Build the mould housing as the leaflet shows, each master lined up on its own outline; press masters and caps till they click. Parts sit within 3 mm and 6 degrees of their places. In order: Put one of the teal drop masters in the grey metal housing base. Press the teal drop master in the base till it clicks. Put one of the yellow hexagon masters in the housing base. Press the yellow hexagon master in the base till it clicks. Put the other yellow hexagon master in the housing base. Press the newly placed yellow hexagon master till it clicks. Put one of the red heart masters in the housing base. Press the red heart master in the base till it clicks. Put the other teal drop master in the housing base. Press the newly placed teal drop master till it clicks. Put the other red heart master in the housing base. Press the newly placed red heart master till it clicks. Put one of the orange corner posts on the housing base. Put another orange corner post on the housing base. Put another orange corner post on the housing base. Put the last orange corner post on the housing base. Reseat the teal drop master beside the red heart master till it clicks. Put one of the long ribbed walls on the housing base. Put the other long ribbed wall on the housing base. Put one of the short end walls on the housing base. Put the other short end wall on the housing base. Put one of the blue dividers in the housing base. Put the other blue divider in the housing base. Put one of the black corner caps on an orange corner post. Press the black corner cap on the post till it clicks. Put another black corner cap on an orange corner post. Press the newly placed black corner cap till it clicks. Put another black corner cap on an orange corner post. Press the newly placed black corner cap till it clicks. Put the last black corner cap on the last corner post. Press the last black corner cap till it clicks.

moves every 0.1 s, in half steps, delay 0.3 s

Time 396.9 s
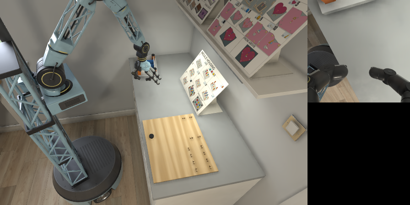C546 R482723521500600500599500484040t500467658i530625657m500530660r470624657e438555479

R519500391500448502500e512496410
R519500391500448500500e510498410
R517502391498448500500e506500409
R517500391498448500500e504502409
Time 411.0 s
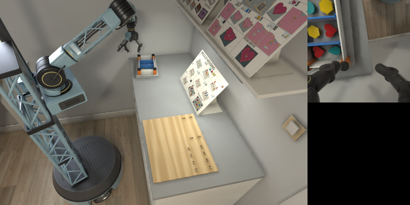C546 R454710610501600500400501503072t500451675i530624657m500546677r470625657e459593505

hold
hold
hold
hold
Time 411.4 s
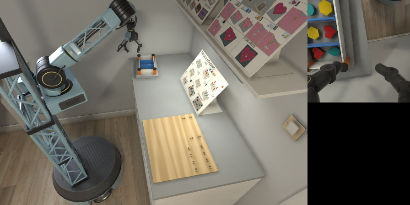C546 R454710610500600500400500503070t500452674i530624657m500546677r470625657e459592504

hold
hold
hold
hold
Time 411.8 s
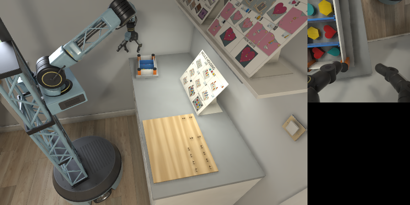C546 R454710610500600500400500503070t500452674i530624657m500546677r470625657e459593504

hold
hold
hold
hold
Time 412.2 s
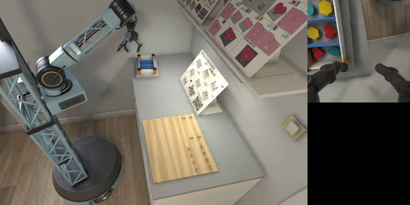C546 R454710610500600500400500503070t500452674i530624657m500546677r470625657e459593504

done
